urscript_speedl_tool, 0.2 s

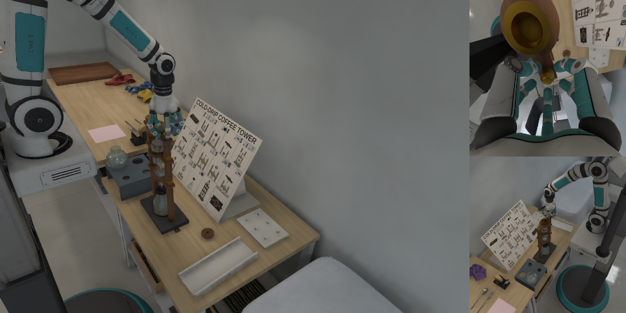R -216 554 1011, 0 100 0, 81 0 -59, 44, tips 0 -30 147, 29 -9 147, 18 24 147, -18 24 146, -28 -9 147. Base. Camera 1012, 3 54 84, 100 -6 0

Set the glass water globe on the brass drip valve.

speedl(in_tool([-0.004, -0.001, -0.049, 0.00, 0.00, 0.00]), a=5)
rq_move(184)
set_thumb([0.000, 0.000, 0.000])
set_index([0.000, 0.000, 0.000])
set_middle([0.000, 0.000, 0.000])
set_ring([0.000, 0.000, 0.000])
set_little([0.000, 0.000, 0.000])
set_base([0.000, 0.000, 0.00])
